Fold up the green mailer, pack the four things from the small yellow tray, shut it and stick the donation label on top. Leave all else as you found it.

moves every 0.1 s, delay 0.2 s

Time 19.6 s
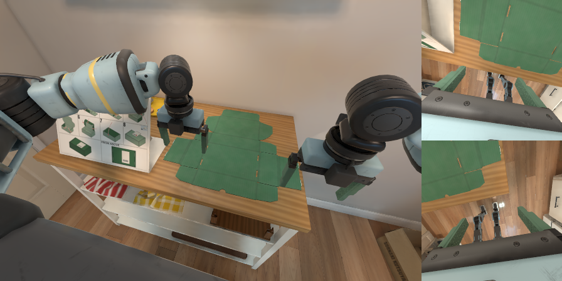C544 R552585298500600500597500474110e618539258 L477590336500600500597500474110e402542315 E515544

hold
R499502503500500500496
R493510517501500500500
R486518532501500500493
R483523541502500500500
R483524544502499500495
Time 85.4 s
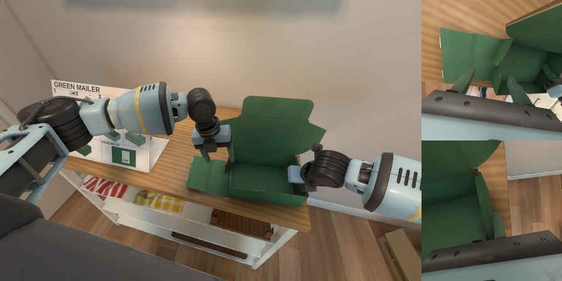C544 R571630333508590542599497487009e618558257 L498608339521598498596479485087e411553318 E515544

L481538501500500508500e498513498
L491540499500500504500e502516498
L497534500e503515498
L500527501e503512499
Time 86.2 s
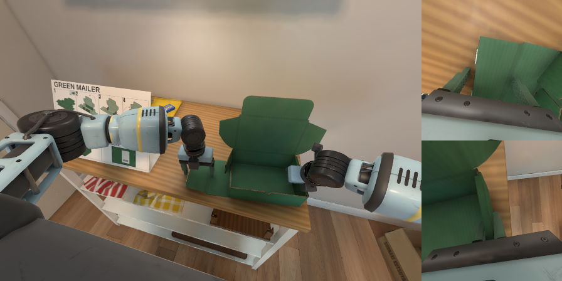C544 R571630333508590542599497487009e618558257 L485632340505600499599495485090e410561317 E515544

hold
L503506500
L505506500
L507505499
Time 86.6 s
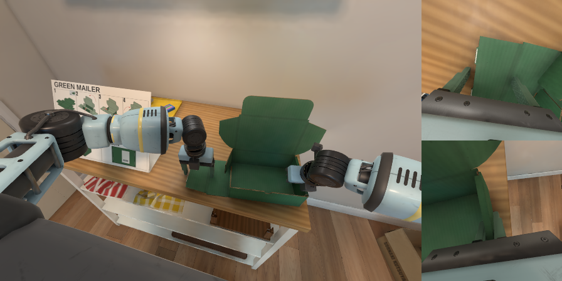C544 R571630333508590542599497487009e618558257 L485632340504600500599496485090e411561317 E515544

L509505499
hold
L506503499
L505501499
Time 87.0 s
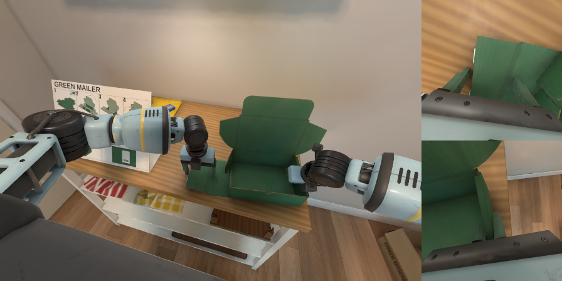C544 R571630333508590542599497487009e618558257 L487632340504600500599496485091e412561317 E515544

L504499499
L503494500
L502488501
L503483501
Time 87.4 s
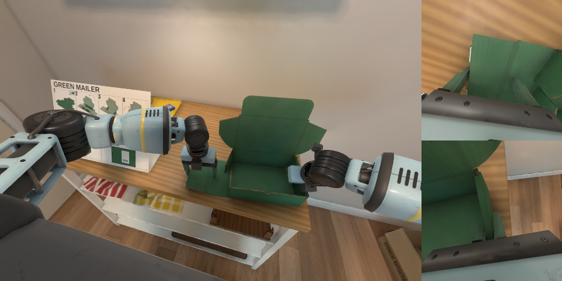C544 R570630333508590542599497487009e618558257 L487630339505600499599495485090e412561317 E515544

L506480500
L510477499
L514475499
L518475499e515485505
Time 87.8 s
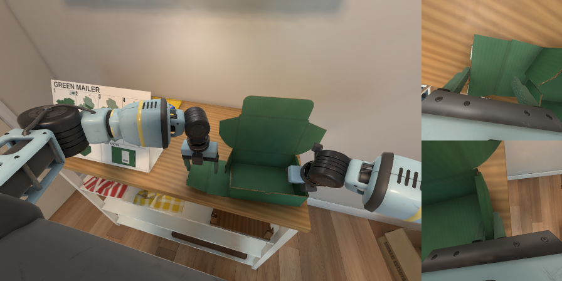C544 R571630333508590542599497487009e618558257 L490621339506600499599494485090e413557318 E515544

L521478498
L520482498
L518486498
L518487498
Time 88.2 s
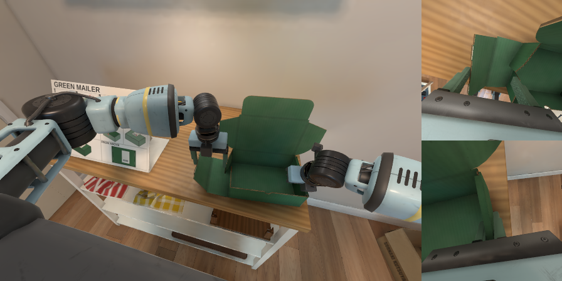C544 R571630333508590542599497487009e618558257 L498611338505600499599495485090e419552320 E515544

L515487499500500500493
L498489502
L479493505500500499500
L471494506500501498493
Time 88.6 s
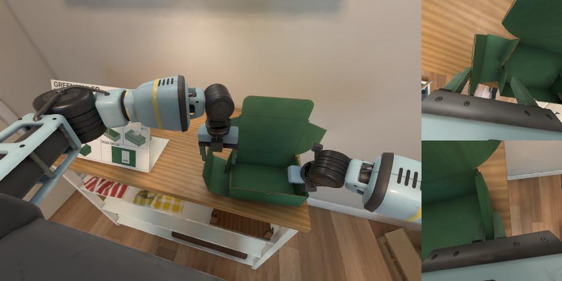C544 R570630333508590542599497487009e618558257 L501605337505600499599495485084e423549320 E515544

L469495506499501498500
L468500506499500498493e468498492
L467506506
L467513506499500499493
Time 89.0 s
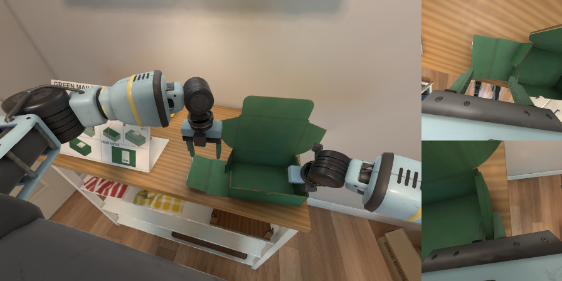C544 R571630333508590542599497487009e618558257 L488604339508600499598492484070e409549318 E515544

L470521505
L474529505500500500493
L477536505
L481540504500500502493
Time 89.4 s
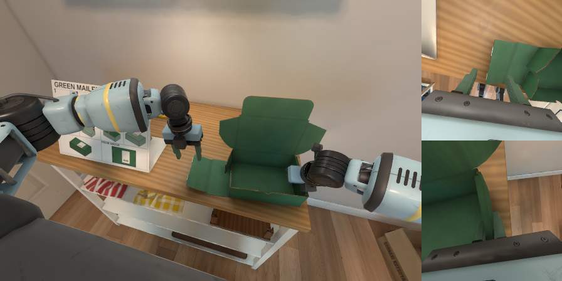C544 R571630333508590542599497487009e618558257 L475612342509600499598491484056e398553313 E515544

L487540503e497512497
L496535501501500502493
L504528500501500502500
L512516499500500501493
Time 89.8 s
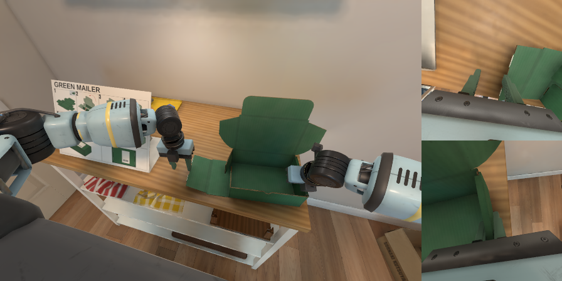C544 R571630333508590542599497487009e618558257 L469629343507600499598493484042e396559312 E515544

L516504499499500498500
L517498498498500491493
L518492498498501485500
L516484498497501482493
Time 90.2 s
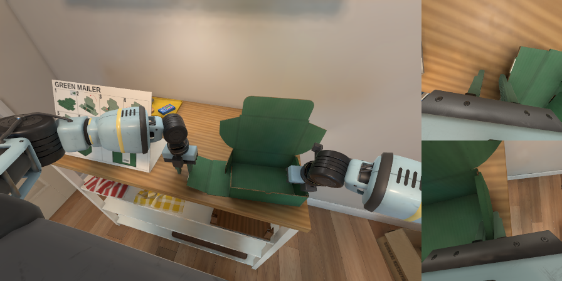C544 R571630333508590542599497487009e618558257 L473631342510599498598490485027e398561312 E515544

L516478498497501481495
L513476498497500482500
L512477499497500482523
L516481499497500482500
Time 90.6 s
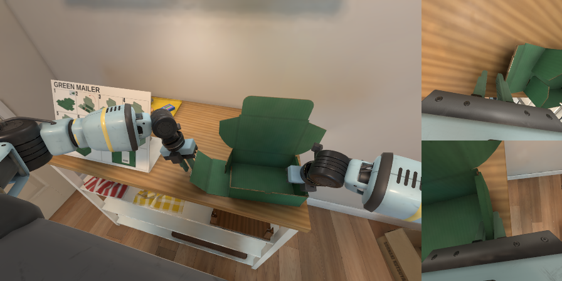C544 R571630333508590542599497487009e618558257 L479622341536593494592463485022e391562308 E515544

L520486498497500484532
L524495497498500485500e501507499
L527503497498500486500
L526511497498500486500
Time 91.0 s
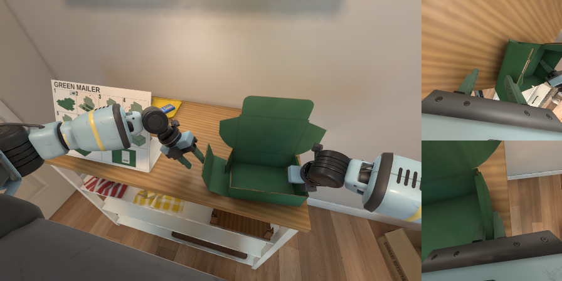C544 R571630333508590542599497487009e618558257 L487617340558581491580441487068e388564306 E515544

L524517497498500486500
L515518498498500489500
L508515499498500491495
L509510498
